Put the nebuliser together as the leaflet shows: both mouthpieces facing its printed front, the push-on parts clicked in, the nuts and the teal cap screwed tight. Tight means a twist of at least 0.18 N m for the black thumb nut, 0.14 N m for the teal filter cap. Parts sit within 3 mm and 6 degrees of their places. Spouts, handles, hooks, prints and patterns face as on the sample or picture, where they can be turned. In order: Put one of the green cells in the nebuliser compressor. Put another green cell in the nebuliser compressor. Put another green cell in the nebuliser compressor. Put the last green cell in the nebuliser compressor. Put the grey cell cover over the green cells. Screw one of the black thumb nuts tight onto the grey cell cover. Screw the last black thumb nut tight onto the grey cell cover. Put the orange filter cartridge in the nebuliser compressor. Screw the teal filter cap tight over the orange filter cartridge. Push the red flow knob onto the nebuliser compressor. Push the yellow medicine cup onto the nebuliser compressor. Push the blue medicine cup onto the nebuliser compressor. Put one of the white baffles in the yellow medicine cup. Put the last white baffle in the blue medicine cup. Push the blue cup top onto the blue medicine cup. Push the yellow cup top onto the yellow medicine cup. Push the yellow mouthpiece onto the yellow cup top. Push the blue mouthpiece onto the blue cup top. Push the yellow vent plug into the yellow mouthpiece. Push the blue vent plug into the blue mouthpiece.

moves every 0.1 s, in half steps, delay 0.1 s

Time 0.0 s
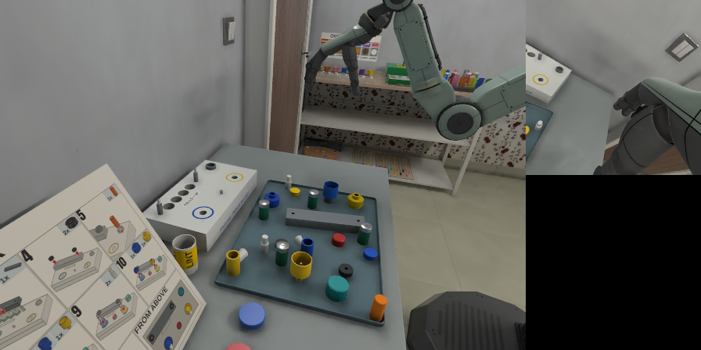C529 R551550475500600500412500547115t519487648i527625649m505626650r484626645e629561451

hold
B500500502
B500500506
B500500512
B500500519
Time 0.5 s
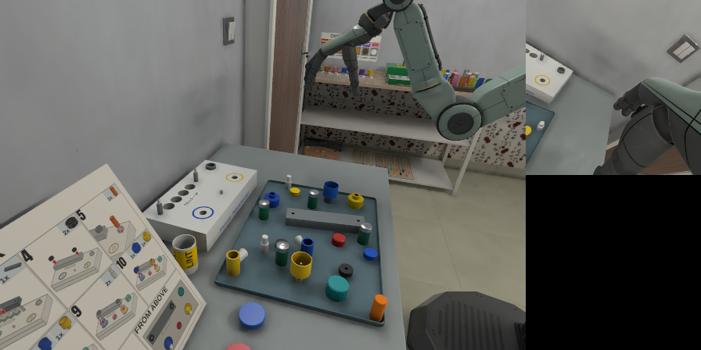C529 R550550473500600500411500546115t519487648i527625649m505626650r484626645e629561450

B500500526
R499500498 B500500531
B500500536
R499500498 B500500541
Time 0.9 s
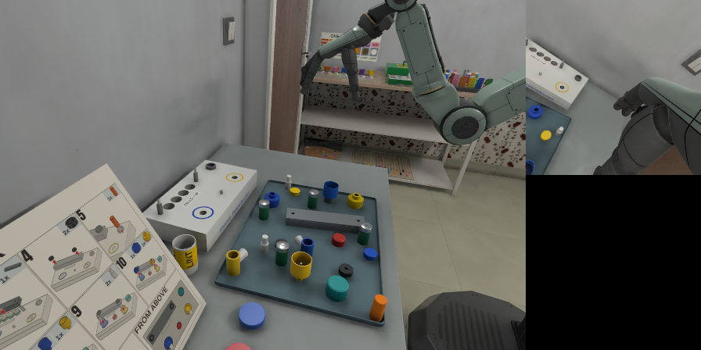C529 R546550456500600500407500538115t519487648i527625649m505626650r484626645e626561441

B500500546
B500500551
B500500554
R501500497 B500500558
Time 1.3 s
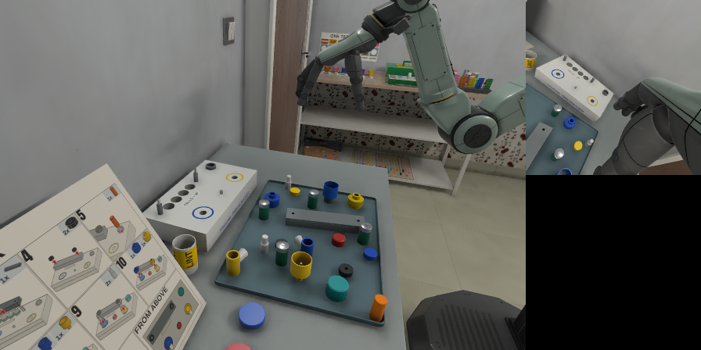C529 R542550429500600500403500523115t519487648i527625649m505626650r484626645e624561426

B500500561
B500500564
B500500566
B500500567
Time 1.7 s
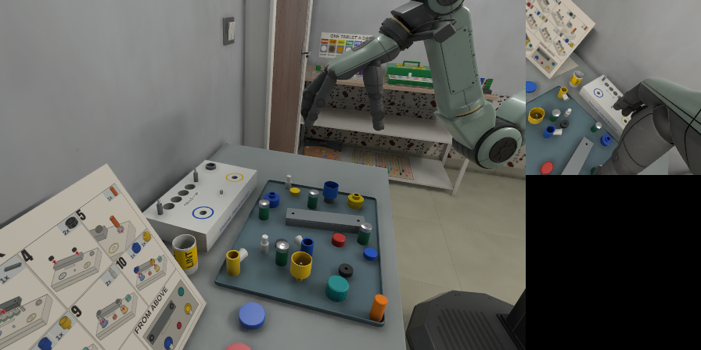C529 R544550393500600500400500504115t519487648i527625649m505626650r484626645e625561407

R500498500 B500500568
B500500569
B500500568
B500500568
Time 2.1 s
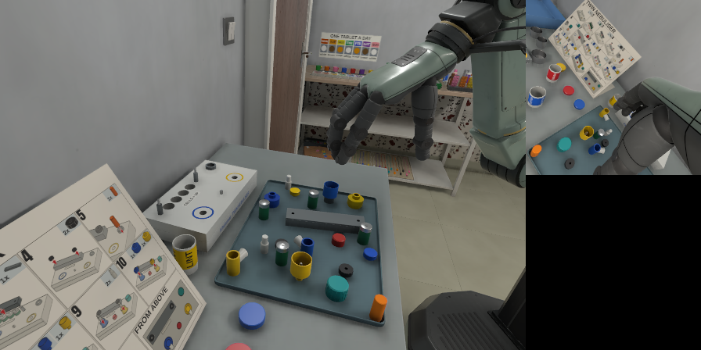C529 R554550357500600500402500483115t519487648i527625649m505626650r484626645e630561387

B500500567
B500500564
B500500562
B500500559
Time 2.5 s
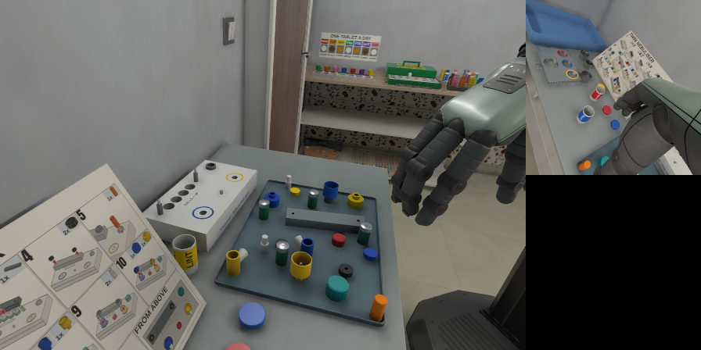C529 R570550325500600500407500463115t519487648i527625649m505626650r484626645e638561369

B500500556
B500500552
B500500548
R499500503 B500500543
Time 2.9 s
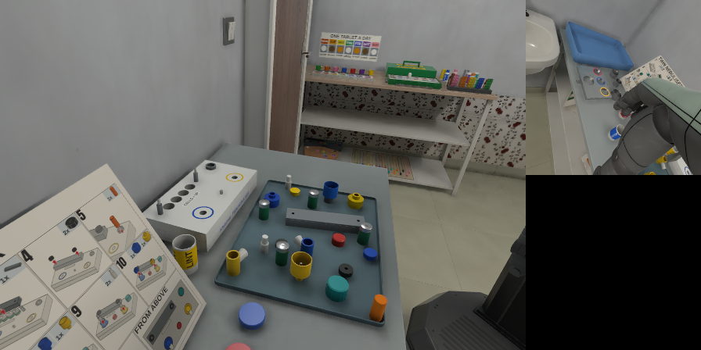C529 R587550302500600500414500449115t519487648i527625649m505626650r484626645e648561357

B500500537
B500500532
B500500527
B500500521
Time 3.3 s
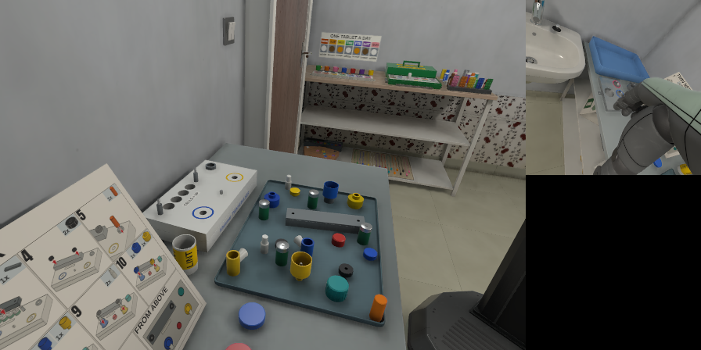C529 R600550289500600500420500440115t519487648i527625649m505626650r484626645e655561350

B500500515
R497500503 B500500509
B501500503
B507500500
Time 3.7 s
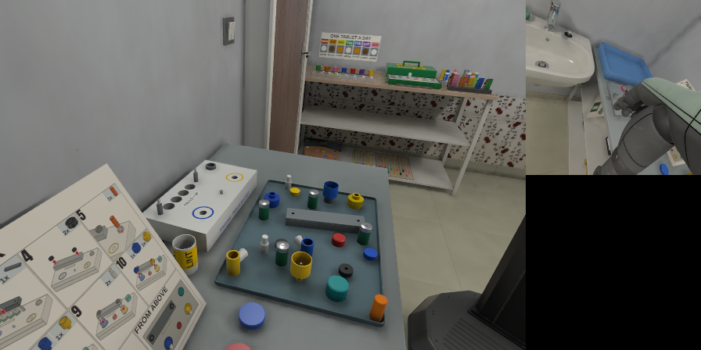C529 R603550285500600500422500438115t519487648i527625649m505626650r484626645e656561348

B516500499
B527500499
B536500499
B544500500
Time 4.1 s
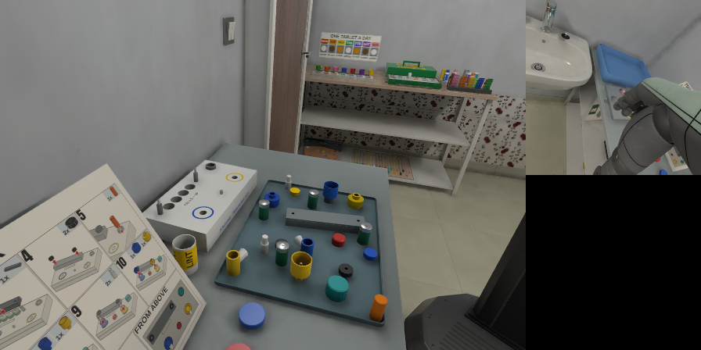C529 R595549279500600500422500438115t519487648i527625649m505626650r484626645e648561341

B550500500
B555500499
B558500499
B559500500
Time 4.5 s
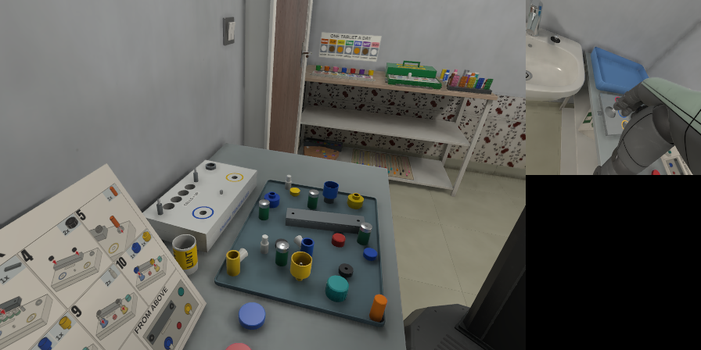C529 R579550266500600500421500438115t519487648i527625649m505626650r484626645e634561331

B558500500
B555500500
R503498501 B550500499
B544500499
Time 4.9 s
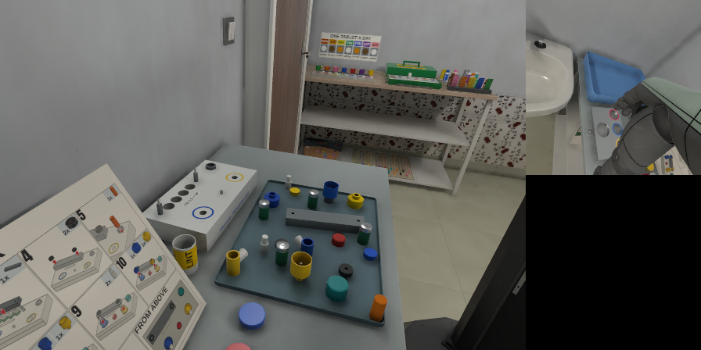C529 R559550251500600500421500438115t519487648i527625649m505626650r484626645e614561315

R503498501 B537500500
B529500500
B519500500
B508500500
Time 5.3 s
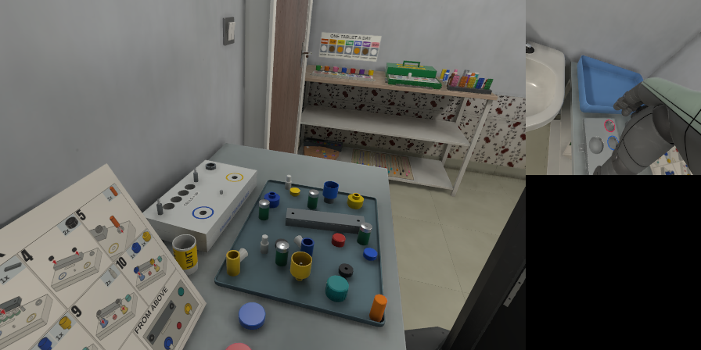C529 R547550241500600500421500438115t519487648i527625649m505626650r484626645e601561304

B501500497
B499500490
B500500481
B500500473
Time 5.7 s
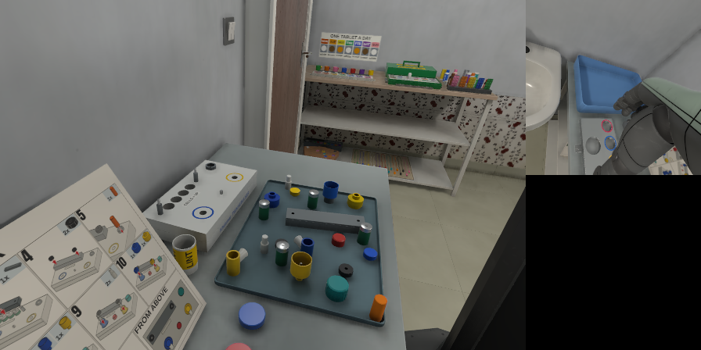C529 R544549243500600500420500440115t519487648i527625649m505626650r484626645e599561304

R494502502 B500500466
B500500459
B500500452
B500500447
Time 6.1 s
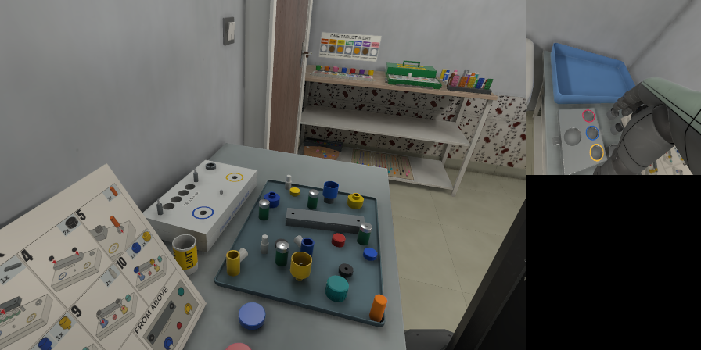C529 R527550261500600500413500451115t519487648i527625649m505626650r484626645e589561314

B500500442
R498500501 B500500439
B500500436
B500500435
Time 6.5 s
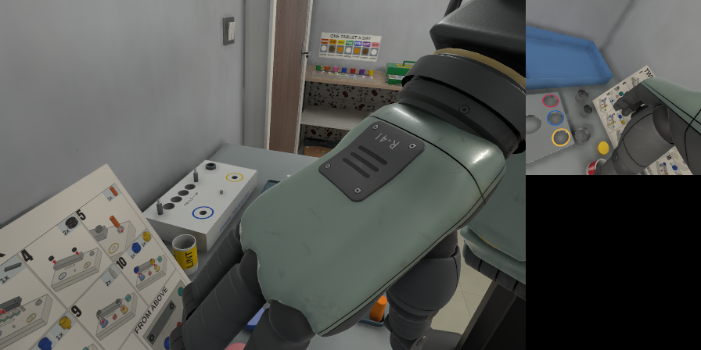C529 R510550284500600500406500465115t519487648i527625649m505626650r484626645e582561325

B500500434
B500500434
B500500436
B500500438
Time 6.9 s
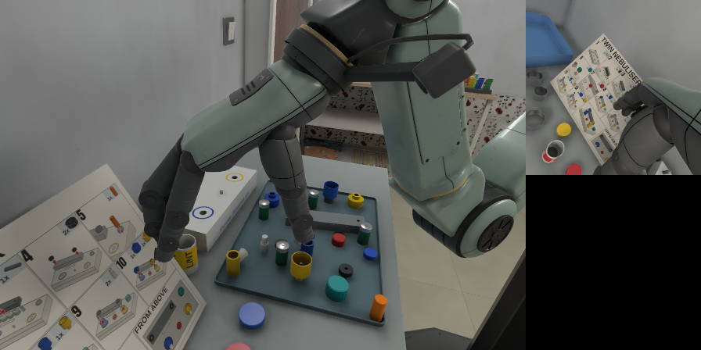C529 R495550317500600500401500485115t519487648i527625649m505626650r484626645e573561342

B500500442
B500500447
B500500453
B500500459
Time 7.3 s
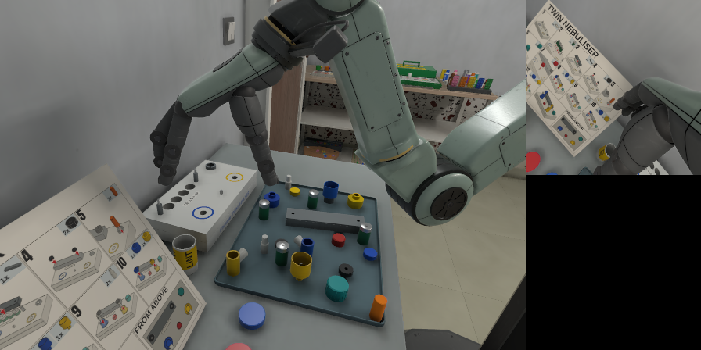C529 R487550350500600500400500504115t519487648i527625649m505626650r484626645e568561363

R501500497 B500500465
B500500473
B500500481
R499500498 B500500489
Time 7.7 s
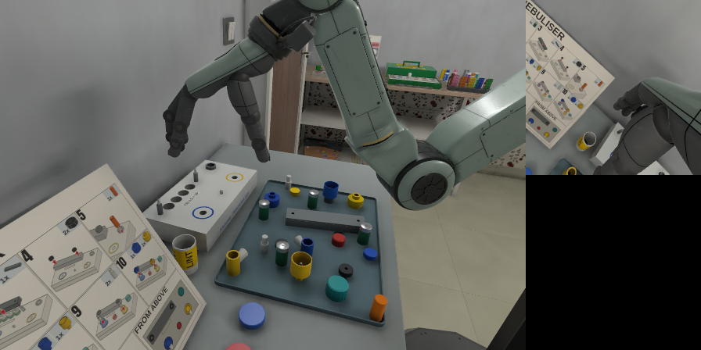C529 R486550364500600500401500512115t519487648i527625649m505626650r484626645e568561370

R499500496
hold
hold
hold
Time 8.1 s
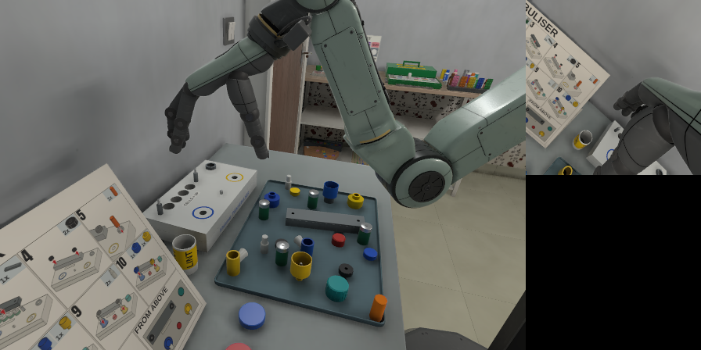C529 R485550366500600500401500513115t519487648i527625649m505626650r484626645e567561371

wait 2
Ri501500500r500494501
Ri502500500m501500500r500468498
Ri503500500m502500500r501430472
Rm503500500r503432442
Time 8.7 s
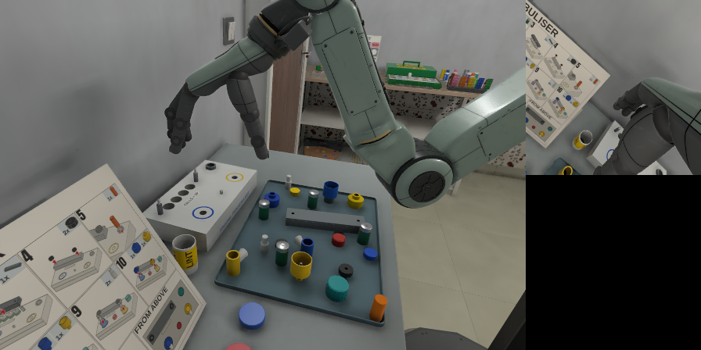C529 R485550366500600500401500513115t519487648i529625649m506626650r483604645e567561371

Rr506463442
Rr503491467
Rr500498491
Rr500499494
